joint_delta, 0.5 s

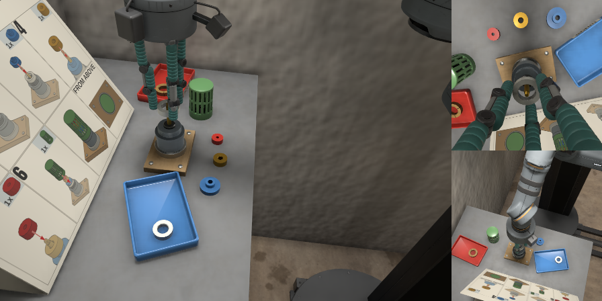R joints 19 -8 40 110 -9 34 -49, 559 -118 123, 0 0 -100, -49 87 0, 38. Torso joints 851. Base. Camera 438 353 485, 2 -71 -70, -99 -9 7

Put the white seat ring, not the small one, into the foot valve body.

R499502560502520425520490 B500500500
